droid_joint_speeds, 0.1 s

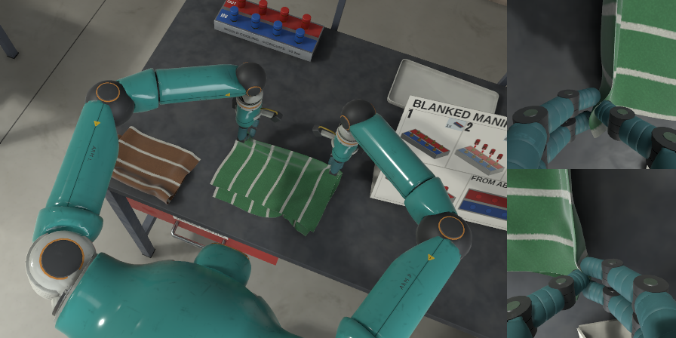R joints 90 45 -77 78 90 -83 52, 546 -144 68, 2 0 -100, 100 0 2, 0, tips 0 -11 144, 12 -1 146, -12 -1 145. L joints 93 40 -80 75 -88 81 -126, 544 100 65, 1 -1 -100, -100 1 -1, 0, tips 0 11 144, 12 -1 146, -12 -3 146. Torso joints 479. Base. Camera -33 -97 1119, 41 12 -90, 37 -93 4

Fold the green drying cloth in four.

[-0.08, -0.28, -0.03, -0.58, -0.06, 0.10, -0.32, 1.00, 0.000, 0.000, 0.000, 0.000, 0.000, 0.000, 0.000, 0.000, 0.000, -0.08, -0.29, -0.03, -0.60, -0.04, -0.09, -0.34, 1.00, 0.000, 0.000, 0.000, 0.000, 0.000, 0.000, 0.000, 0.000, 0.000, 0.000, 0.000, 0.000, 0.00]
